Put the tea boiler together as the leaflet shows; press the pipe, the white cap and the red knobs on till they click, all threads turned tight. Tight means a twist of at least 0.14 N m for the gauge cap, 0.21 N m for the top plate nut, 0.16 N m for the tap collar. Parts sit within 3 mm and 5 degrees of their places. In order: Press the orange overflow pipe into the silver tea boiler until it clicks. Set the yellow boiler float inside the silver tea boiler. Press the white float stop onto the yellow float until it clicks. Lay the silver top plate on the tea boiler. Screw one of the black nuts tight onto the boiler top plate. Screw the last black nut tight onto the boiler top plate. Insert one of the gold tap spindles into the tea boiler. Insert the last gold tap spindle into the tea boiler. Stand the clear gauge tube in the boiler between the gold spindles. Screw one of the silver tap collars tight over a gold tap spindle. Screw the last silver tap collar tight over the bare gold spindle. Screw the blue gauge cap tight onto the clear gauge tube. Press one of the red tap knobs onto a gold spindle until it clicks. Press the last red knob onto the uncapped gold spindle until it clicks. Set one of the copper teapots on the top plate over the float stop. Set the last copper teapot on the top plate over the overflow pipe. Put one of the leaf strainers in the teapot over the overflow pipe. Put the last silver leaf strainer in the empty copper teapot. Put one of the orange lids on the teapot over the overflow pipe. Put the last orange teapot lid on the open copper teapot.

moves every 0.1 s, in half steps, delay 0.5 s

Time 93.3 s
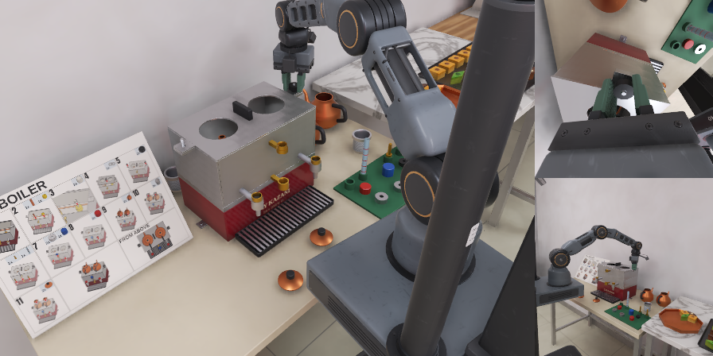C539 R509654527499600500591501459027e542583451

R501500498501584498500
R501500498501562498500
R501500498500546500500
R501500498500534500500
R501500498500520500500
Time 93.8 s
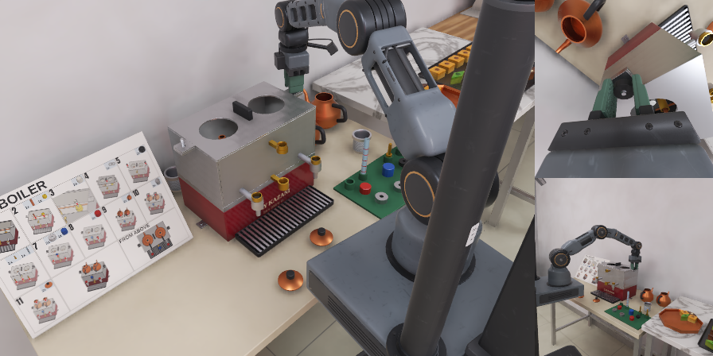C539 R509654527500600500517500401027e542583451

hold
hold
R501500498500504500519
hold
hold
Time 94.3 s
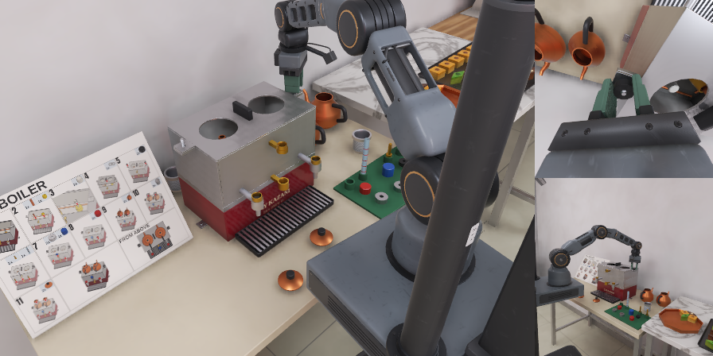C539 R509654527500600500471500404027e541583451

hold
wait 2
R500496500
R500484500
R503472499500498500500
R521468498498484499500
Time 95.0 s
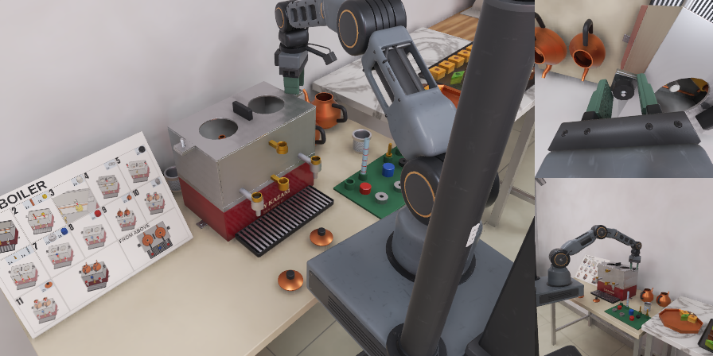C539 R509654527500600500469500405043e542583451

R547476497498464499500
R575508494500440500500
R597538491500422500500
R606554492500414500500
R606556492500414500500
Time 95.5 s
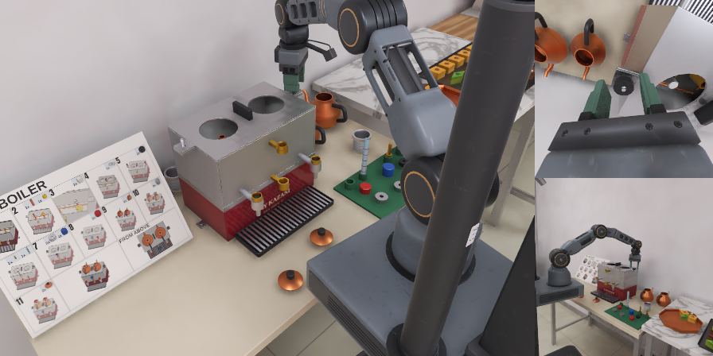C539 R509651527500600500469500405045e542581451

R607554490498414499500
R607554490498412499500
R606556492500412500500
R606556492500412500500
R607554490498412499500
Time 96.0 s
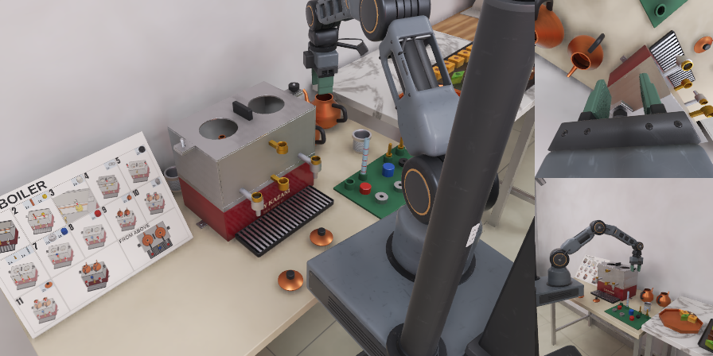C539 R531655525500600500527500404045e551575449

R606556492498414499500
R600562493500418500500
R592572491500424500500
R573586493500438500500
R552598495500454500500
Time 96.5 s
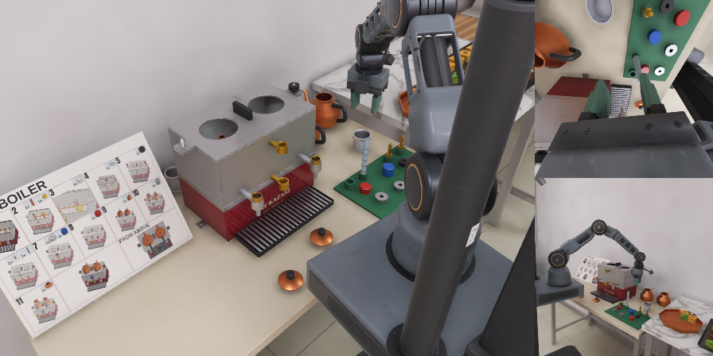C539 R560671523500600500589500455045e564576451

R528598499501474498500
R511586501501490498500
R503562499
R500536500
R499516502
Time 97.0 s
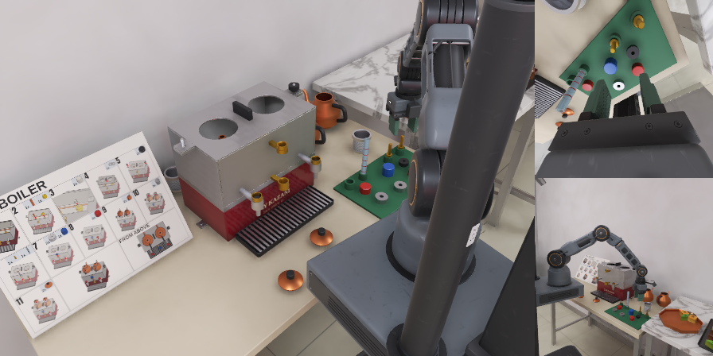C539 R587690521499600500597501526045e577585457

R498508499
hold
hold
hold
R501512503
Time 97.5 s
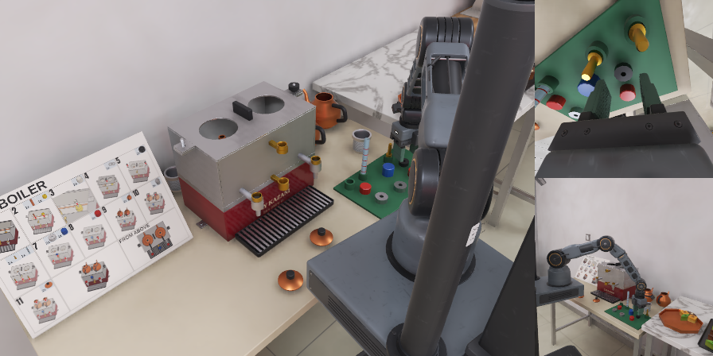C539 R591710521500600500593500537045e580599463

R501526503
R499534502
R499530502
R500518500
hold
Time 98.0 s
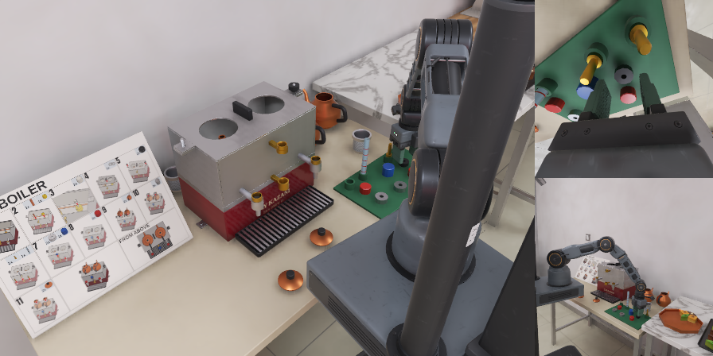C539 R590712521500600500593500537045e580599463

hold
R500498500500498500460
R500500500500498500460
R500500500500500500460
hold
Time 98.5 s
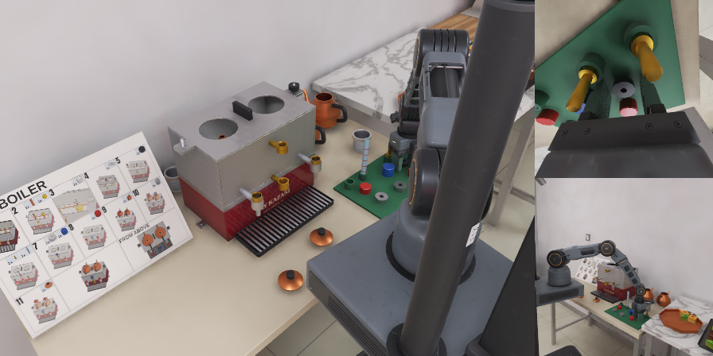C539 R591718521500600500593500537045e580605465

R500500500500500500464
hold
hold
R500496500
R500490500
R500482500
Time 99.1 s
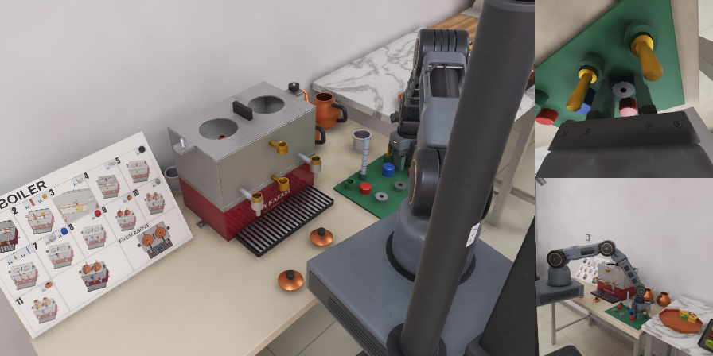C539 R591718521500600500593500538029e581605465

R498470499
R498440499
R495412497500498500500
R481392493500488500500
R465384489500478500500
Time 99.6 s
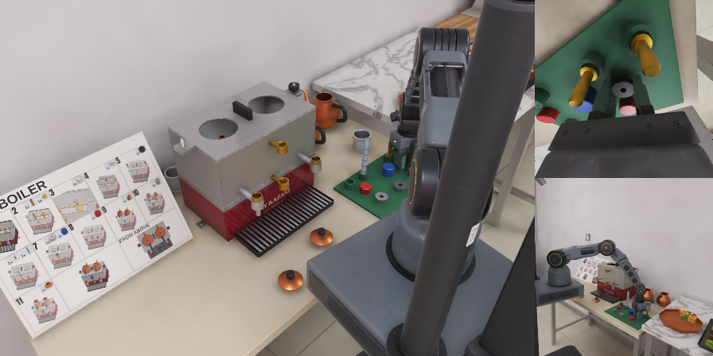C539 R591717521500600500593500538028e580604465

R445388480497466501500
R428398474497454501500
R412410470500446500500
R405418467500440500500
R401424465497438501500
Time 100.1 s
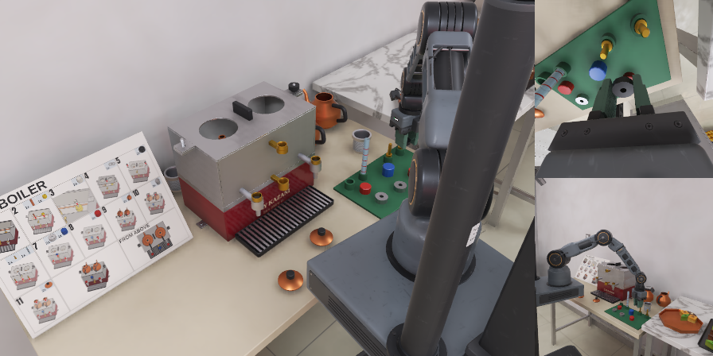C539 R588695520500600501590499543028e578590459

R398426466497438501500
R398426466499436502500
R398426466500436500500
R397430465498434499500
R393434463497432501500
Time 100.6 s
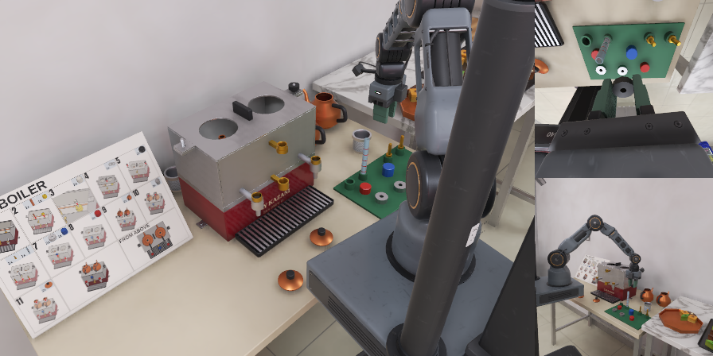C539 R566669512500600501560499580028e567570445

R389442463499432502500
R387450462499430502500
R382460462499426502500
R379470460500424500500
R377480459500424500500
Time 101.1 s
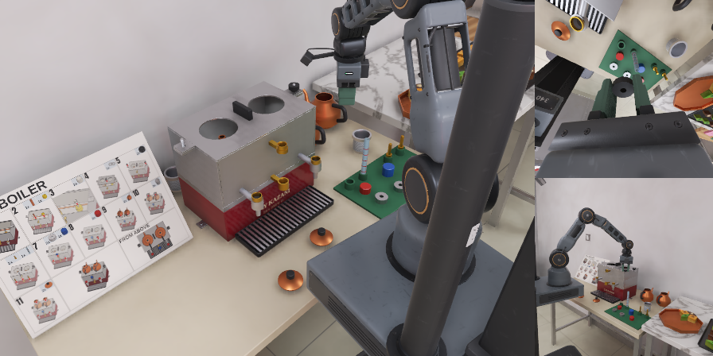C539 R538649502501600500503500600028e557559431

R377490459497424501500
R377500459499424502500
R377510459499422502500
R375516458499422502500
R375520458500424500500
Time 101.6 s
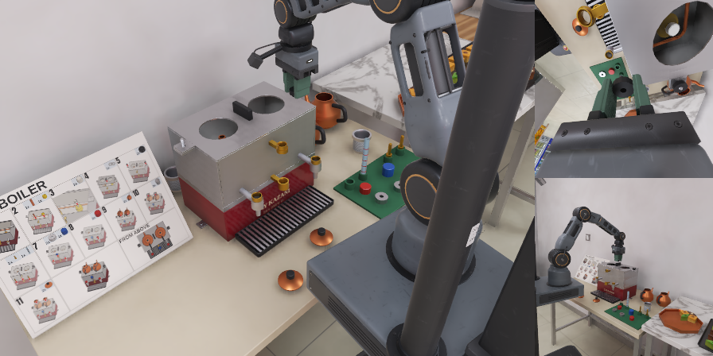C539 R506637491501600501439500579027e549557423

R377522459500424500500
R379522460499426502500
R388520465499432502500
R404520468499442502500
R439522480499462502500
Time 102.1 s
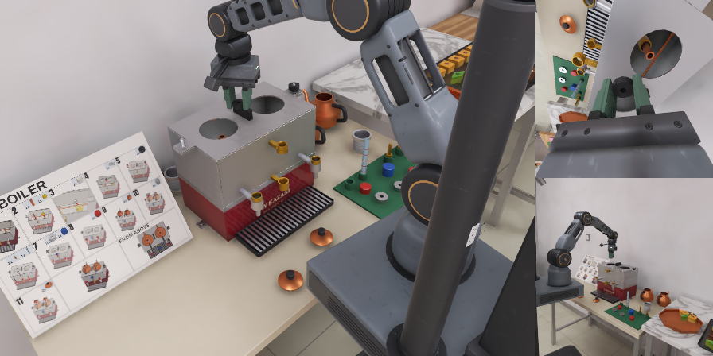C539 R473639479500600500402500518027e534563423

R472524492499482502500
R492516498500494500500
R496510498500498500500
hold
hold
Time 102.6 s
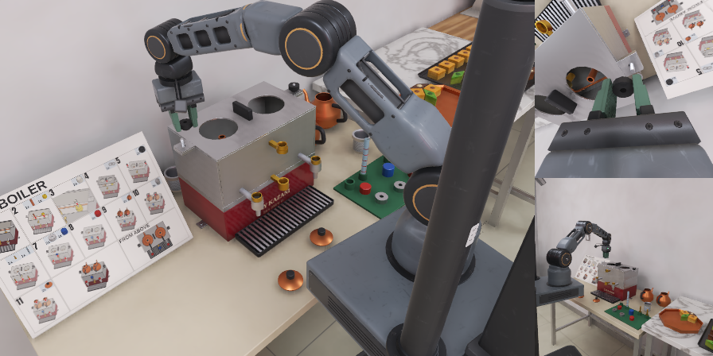C539 R444644468500600500410500457027e516577424

hold
R502502501
R503506499
R503510499
R502512501
R500516500
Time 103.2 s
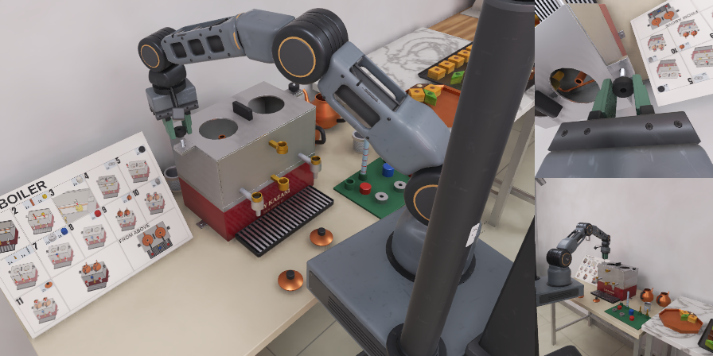C539 R442647467500600500412500453027e513580424

R500520500
R502522501
R500514500
R500508500
hold
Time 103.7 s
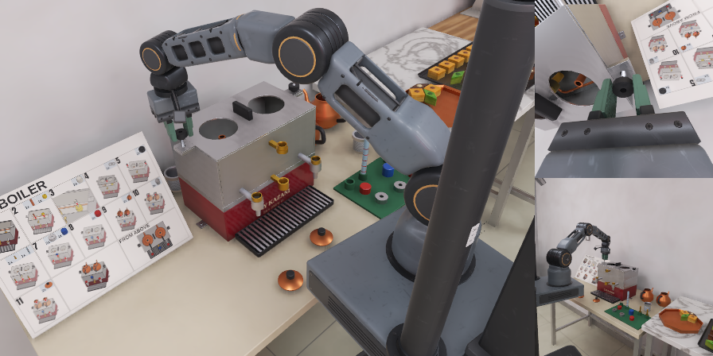C539 R442649467500600500412500453027e513580425

R501502503
hold
R501502503500506500500
R503502504500544500500
R505502503501584498500
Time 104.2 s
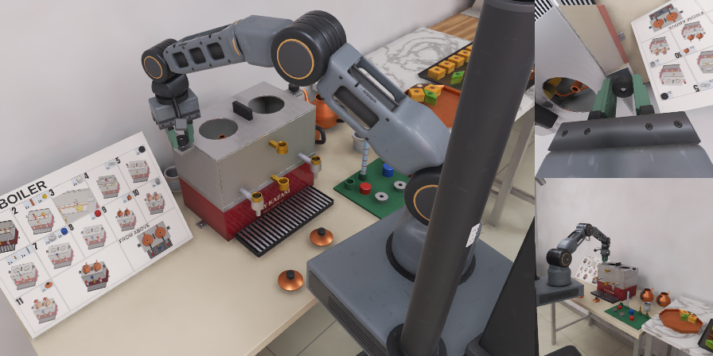C539 R442653467500600500412500453027e512581425

R505502503501602498500
R506502501500604500500
R506502501501604498500
R507502499501606498500
R507500499501606498500
R505502498501606498500
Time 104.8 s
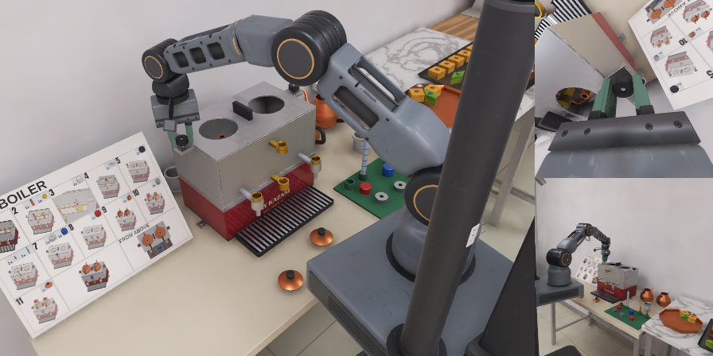C539 R442653467500600499401500483027e512581425

R506502497501606498500
R505502496501606498500
R505502496501604498500
R503502495500604500500
R502502496500606500500
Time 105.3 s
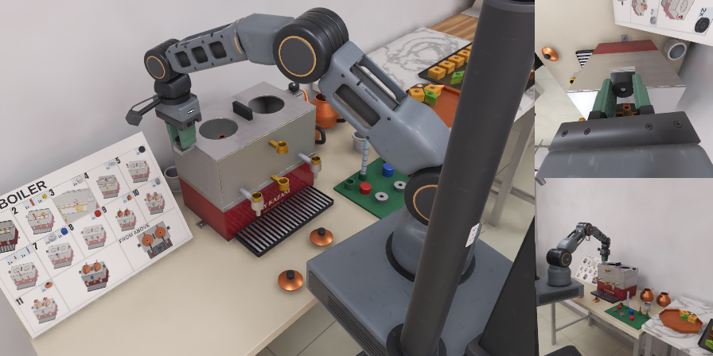C539 R443653467500600499432500573027e513580425

R500500496501606498500
R500500496501604498500
R499500497501604498500
R499502497501604498500
R499502497501604498500
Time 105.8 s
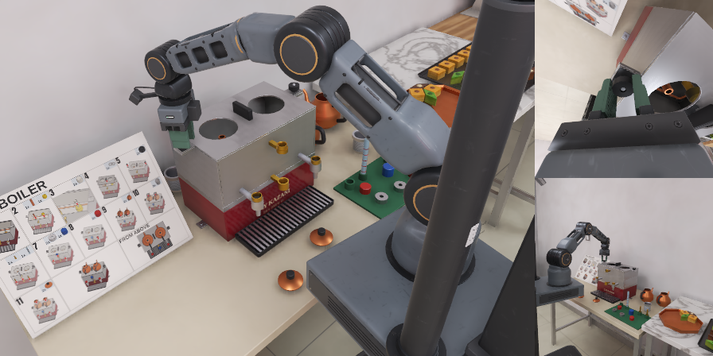C539 R444653466500600500525501597027e514579424

R498502499501604498500
R498502499501604498500
R497502501501604498500
R499502502501606498500
R499502502501606498500
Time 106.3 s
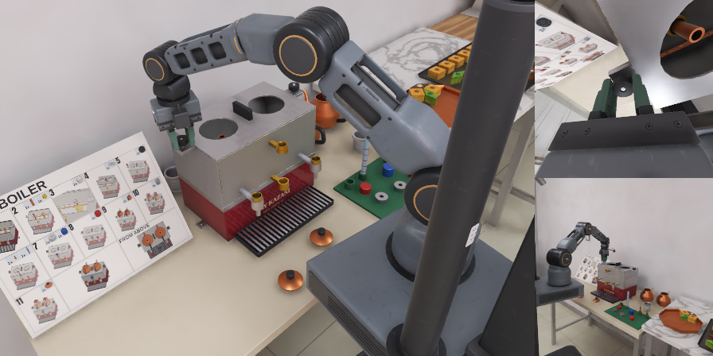C539 R443653465500600499595500532027e513579424

R498500504501604498500
R500500504501604498500
R500502504501604498500
R502502505501604498500
R503502504501598498500
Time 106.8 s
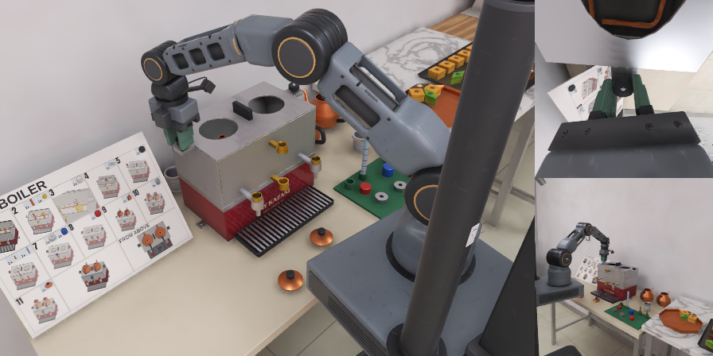C539 R442653465499600499578500438027e512580424

R501500503501560498500
R502500501500520500500
hold
hold
R500500500500500500511
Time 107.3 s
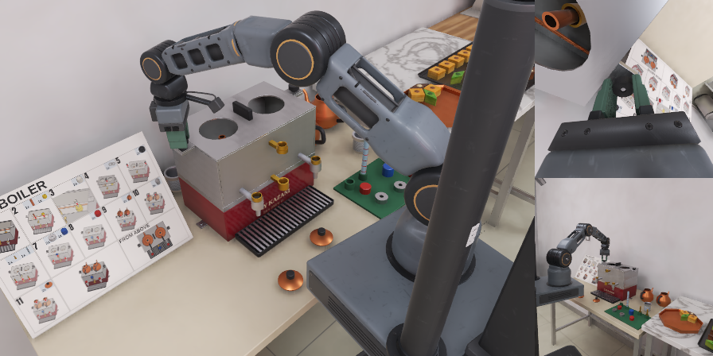C539 R441653466500600500491500400027e512581424

hold
hold
hold
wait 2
R503500499500492500500
R505500498498450499500
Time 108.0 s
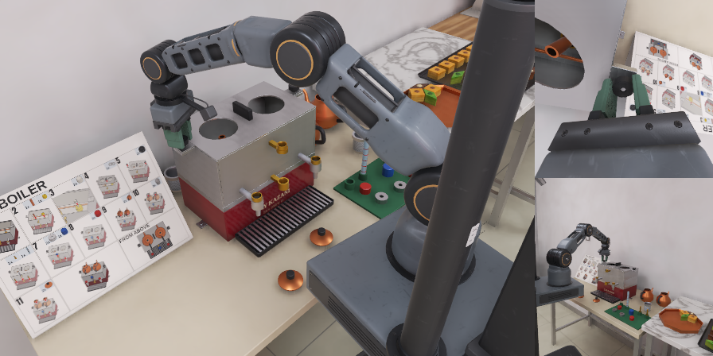C539 R441653467500600500464500407027e512581425

R508498497498406499500
R505498498500386500500
R503498499500384500500
R501500498500384500500
R500500500497382501500
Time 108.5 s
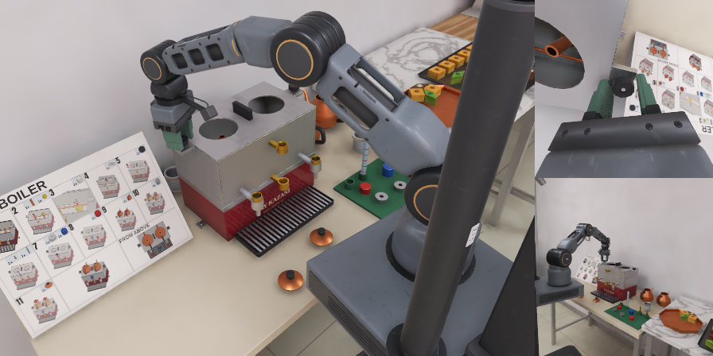C539 R441653467500600500466500406038e512581425

R500498500498382499500
R502500501500384500500
R500500500499384502500
R500500500498382499500
R500500500498382499500
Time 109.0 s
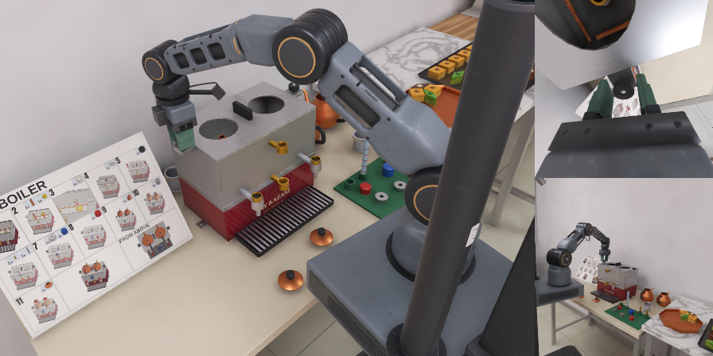C539 R443653466500600500562500422038e513580424

R500500500500384500500
R500500500499384502500
R500500500498382499500
R500500500498382499500
R500500500500382500500
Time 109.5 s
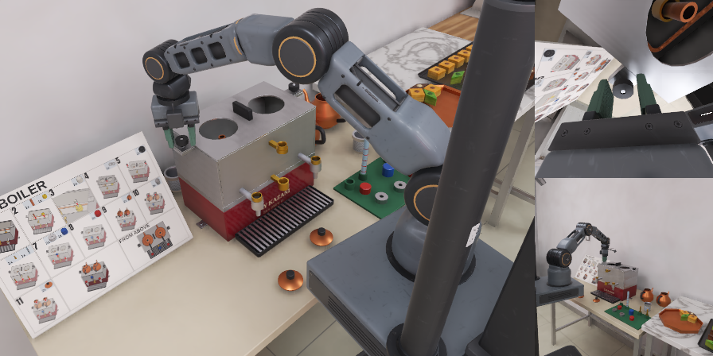C539 R443653466500600500598500522038e513580424

R502500501499384502500
R500500500499384502500
R500500500500382500500
R500498500500382500500
R500498500498384499500
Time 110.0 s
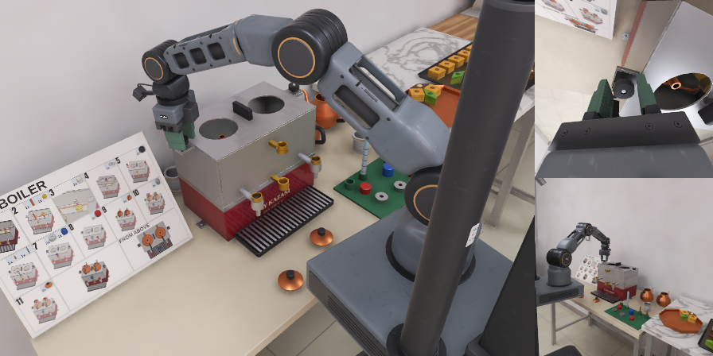C539 R443653466501600499523501597038e512580424

R500500500498384499500
R500502500500382500500
R500500500499390502500
R500498500500432500500
R500500500500478500500
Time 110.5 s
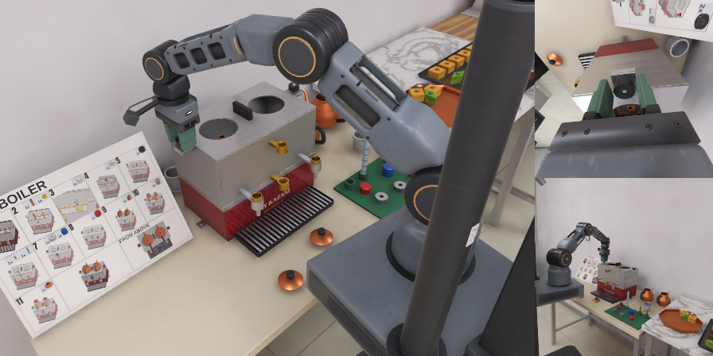C539 R443653466500600500423500563038e513580424

R500500500
hold
hold
hold
R500500500500500500462
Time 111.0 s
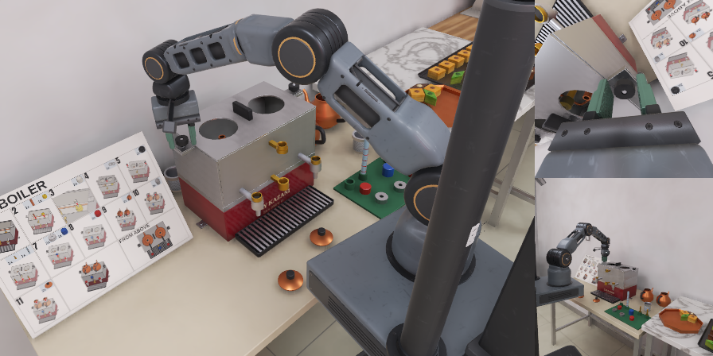C539 R443653466501600500404500473038e513580424

hold
hold
hold
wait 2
R503500499500524500500
R503500499500568500500
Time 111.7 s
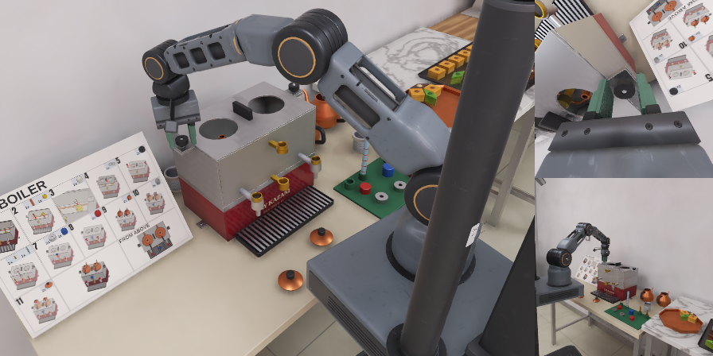C539 R443653466500600499404500472038e513580424

R503500499500598500500
R503500499501608498500
R503500499501610498500
R503500499501610498500
R503500499501610498500
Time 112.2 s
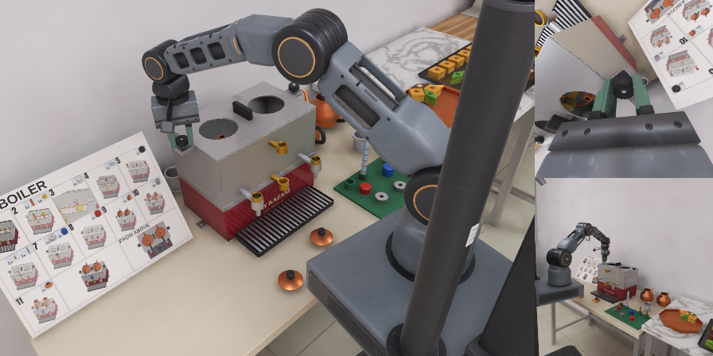C539 R442653466500600499401500486027e513580424

R503500499501608498500
R503500499502608501500
R503500499502610501500
R503500499501610498500
R503500499501608498500
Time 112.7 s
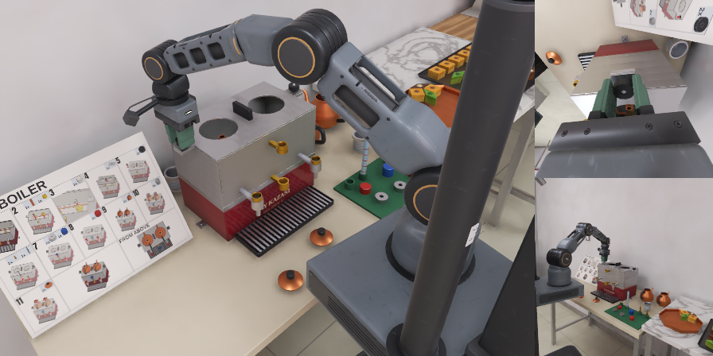C539 R442653466500600499436501577027e513580424

R503500499500608500500
R503500499501610498500
R502500501501610498500
R502500501501608498500
R502500501501608498500
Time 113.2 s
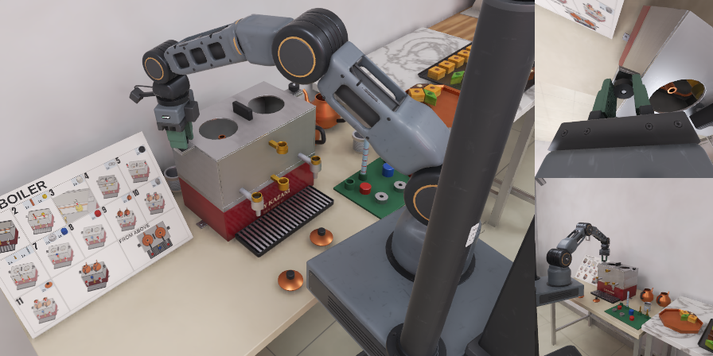C539 R442653466500600500533500594027e513580424

R503500499501608498500
R503500499501608498500
R503500499501608498500
R503500499501608498500
R503500499501608498500
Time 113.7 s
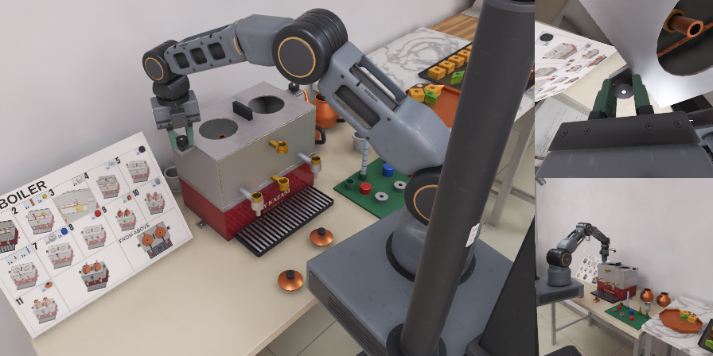C539 R442653466500600499598500520027e513580424

R503500499501608498500
R503500499501608498500
R503500499501608498500
R503500499501608498500
R503500499501584498500
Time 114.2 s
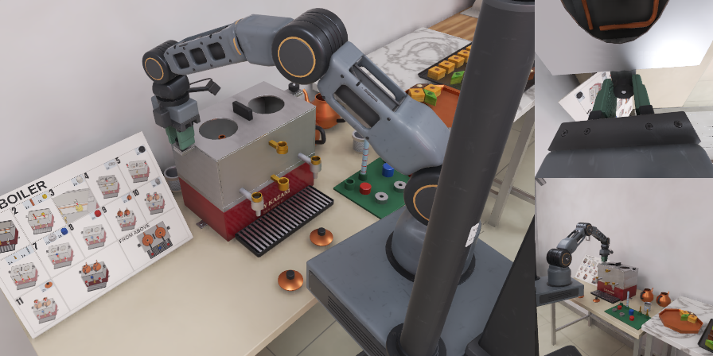C539 R442653466500600500567500426027e513580424

R503500499501540498500
hold
hold
R503500499501500498511
hold
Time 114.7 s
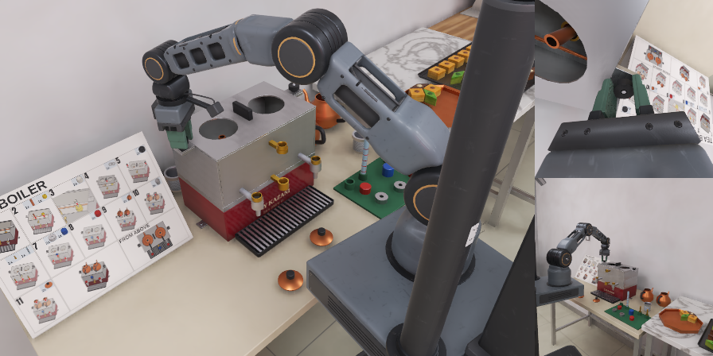C539 R442653466500600499474499404027e513580424

hold
hold
hold
hold
R500500500500490500500
R500500500500450500500
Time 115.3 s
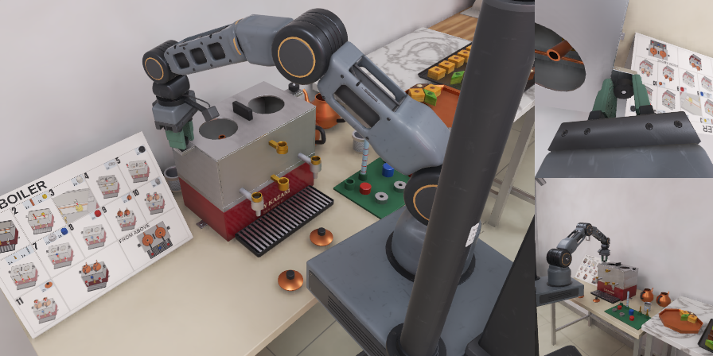C539 R442653466500600499463499407027e513580424

R500500500500406500500
R500500500498386499500
R500500500498384499500
R500500500499384502500
R500500500499382502500
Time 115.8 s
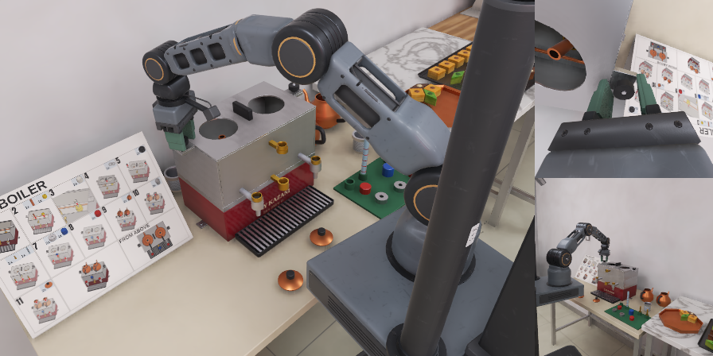C539 R443653466500600500472500404038e513580424

R500498500498382499500
R499500502498384499500
R500500500500384500500
R502500501500382500500
R500500500498382499500
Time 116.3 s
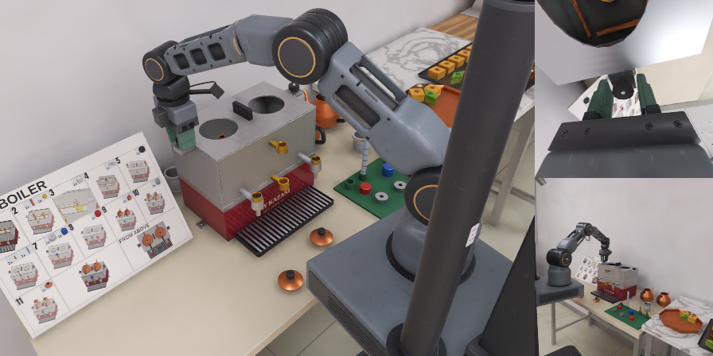C539 R443654466500600500571500429038e513580424

R500500500498384499500
R500500500499384502500
R500498500499382502500
R500500500498382499500
R500500500498384499500
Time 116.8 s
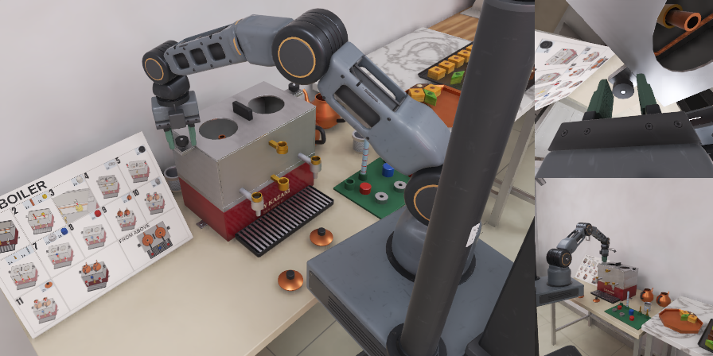C539 R443653466501600500594500533038e513580424

R500500500500384500500
R502500501500382500500
R500500500500382500500
R500500500497382501500
R500500500497384501500
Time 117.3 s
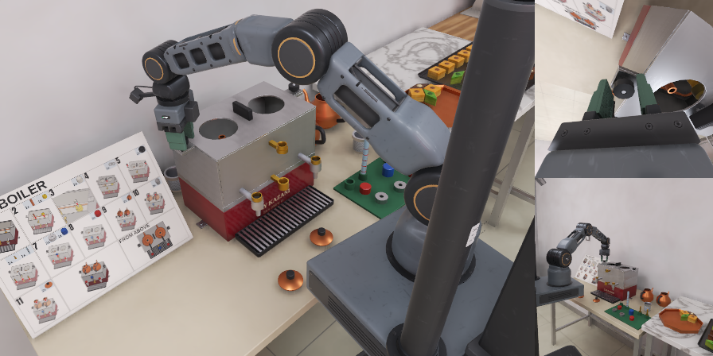C539 R442653466501600499512501599038e512580424

R500500500500392500500
R500500500500432500500
R500500500500476500500
hold
hold
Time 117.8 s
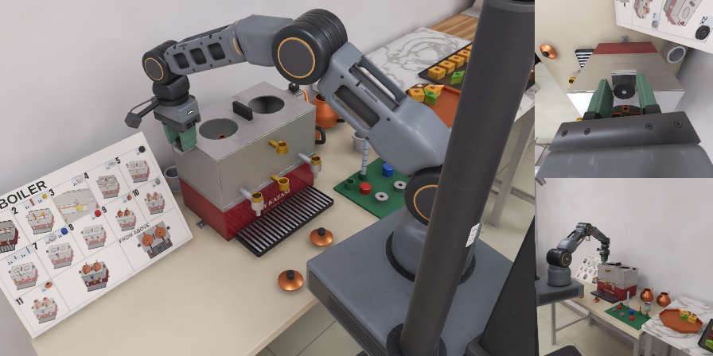C539 R443653466500600499416501554038e512580424

R501498498500500500462
hold
R500500500
hold
hold
hold
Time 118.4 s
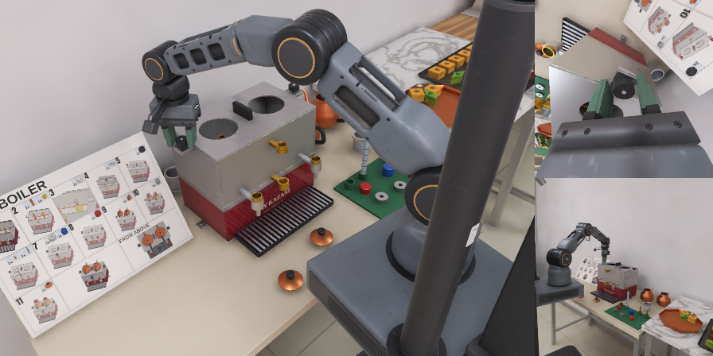C539 R443653466501600499401501516038e512580424

R502500501500508500500
R502500501500546500500
R502500501500586500500
R502500501500604500500
R503500499501608498500
